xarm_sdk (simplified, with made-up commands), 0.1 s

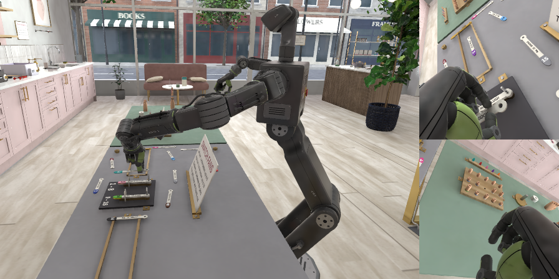R 431 -368 268, 1 0 -100, 98 20 1, 8, tips 18 30 107, 18 63 108, 6 43 74, -10 41 66, -21 39 60. L 454 448 94, -4 -3 -100, -52 85 0, 2, tips 18 -34 107, 18 -56 108, 7 -45 67, -10 -41 59, -22 -40 54. Base. Camera -158 1262 561, 36 -88 -32, -92 -39 2
right.set_servo_cartesian([430.8, -367.6, 267.8, 179.5, 0.1, 101.5])
right.set_gripper_position(73)
right.move_thumb(17.6, 30.1, 106.9)
right.move_index(18.0, 63.4, 108.0)
right.move_middle(6.0, 43.3, 74.1)
right.move_ring(-9.6, 40.6, 65.7)
right.move_little(-21.1, 38.7, 59.8)
left.set_servo_cartesian([454.0, 447.7, 93.9, -179.9, -2.6, -148.7])
left.set_gripper_position(15)
left.move_thumb(17.7, -33.7, 106.6)
left.move_index(18.5, -56.4, 108.1)
left.move_middle(6.6, -44.5, 66.8)
left.move_ring(-9.7, -41.4, 59.5)
left.move_little(-21.6, -40.4, 54.2)
base.move(0.0, 0.0, 0.0)

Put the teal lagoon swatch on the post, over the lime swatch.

right.set_servo_cartesian([430.8, -367.5, 267.7, 179.5, 0.0, 101.5])
right.set_gripper_position(71)
right.move_thumb(17.7, 29.2, 106.8)
right.move_index(18.0, 63.2, 107.9)
right.move_middle(5.7, 43.5, 73.8)
right.move_ring(-9.7, 40.6, 65.4)
right.move_little(-20.5, 38.8, 59.1)
left.set_servo_cartesian([433.7, 481.4, 84.8, -180.1, -4.7, -148.7])
left.set_gripper_position(0)
left.move_thumb(17.7, -36.3, 105.1)
left.move_index(19.5, -52.9, 106.7)
left.move_middle(6.6, -44.5, 66.7)
left.move_ring(-9.9, -40.8, 59.0)
left.move_little(-20.9, -40.0, 54.6)
